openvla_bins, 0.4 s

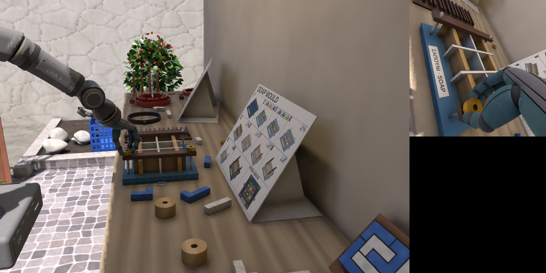R -236 41 1112, 0 95 32, 70 -23 68, 20, tips 11 20 104, 20 51 105, 5 56 106. Base. Camera 490, 0 -95 -32

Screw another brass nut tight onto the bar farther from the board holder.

128 128 128 128 128 128 80 123 114 131 129 136 130 128 138 131 128 128 128
